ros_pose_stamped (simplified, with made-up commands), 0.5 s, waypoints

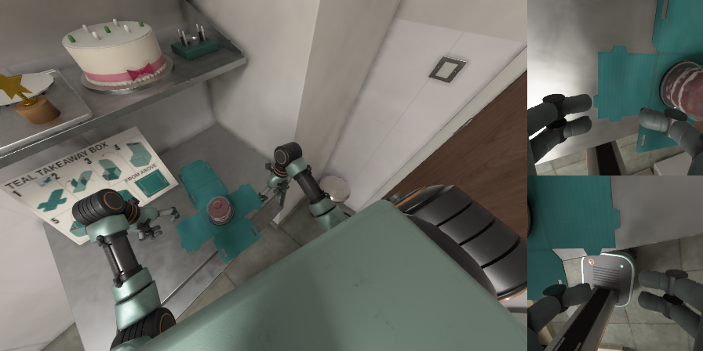R 420 -235 71, -3 26 -97, 10 -96 -26, 42, tips 0 -30 130, 12 29 131, -12 29 131. L 476 158 115, 4 -26 -97, 12 -96 26, 42, tips 0 30 129, 12 -29 131, -12 -29 130. Base. Camera 118 -34 725, 51 -28 -81, -48 -88 0
right_pose: {position: {x: 0.4197, y: -0.2352, z: 0.0713}, orientation: {x: -0.990, y: -0.054, z: 0.009, w: 0.130}}
right_gripper: {position: 0.0420}
right_thumb: {thumb_x: 0.0000, thumb_y: -0.0302, thumb_z: 0.1295}
right_index: {index_x: 0.0115, index_y: 0.0289, index_z: 0.1306}
right_middle: {middle_x: -0.0115, middle_y: 0.0289, middle_z: 0.1306}
left_pose: {position: {x: 0.4764, y: 0.1585, z: 0.1148}, orientation: {x: 0.989, y: 0.064, z: 0.013, w: 0.132}}
left_gripper: {position: 0.0420}
left_thumb: {thumb_x: 0.0000, thumb_y: 0.0302, thumb_z: 0.1292}
left_index: {index_x: 0.0115, index_y: -0.0288, index_z: 0.1308}
left_middle: {middle_x: -0.0115, middle_y: -0.0292, middle_z: 0.1304}
base: {forward: 0.0000, left: 0.0000, turn_left: 0.000}

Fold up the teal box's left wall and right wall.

right_pose: {position: {x: 0.5080, y: -0.2021, z: 0.0330}, orientation: {x: -0.990, y: -0.061, z: 0.009, w: 0.130}}
right_gripper: {position: 0.0424}
right_thumb: {thumb_x: 0.0000, thumb_y: -0.0303, thumb_z: 0.1293}
right_index: {index_x: 0.0115, index_y: 0.0291, index_z: 0.1306}
right_middle: {middle_x: -0.0115, middle_y: 0.0291, middle_z: 0.1306}
left_pose: {position: {x: 0.4768, y: 0.1510, z: 0.0340}, orientation: {x: 0.989, y: 0.064, z: 0.012, w: 0.130}}
left_gripper: {position: 0.0422}
left_thumb: {thumb_x: 0.0000, thumb_y: 0.0302, thumb_z: 0.1288}
left_index: {index_x: 0.0115, index_y: -0.0297, index_z: 0.1303}
left_middle: {middle_x: -0.0115, middle_y: -0.0297, middle_z: 0.1304}
